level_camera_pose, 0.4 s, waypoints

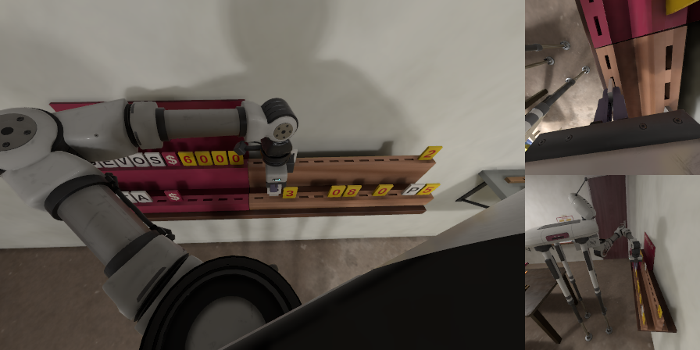R 31 462 318, 1 100 -1, -3 1 100, 5. Base. Head -23 52. Camera 1427, 0 79 61, 100 0 0
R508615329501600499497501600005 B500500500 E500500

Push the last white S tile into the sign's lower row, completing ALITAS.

R496602329500600499497501600000
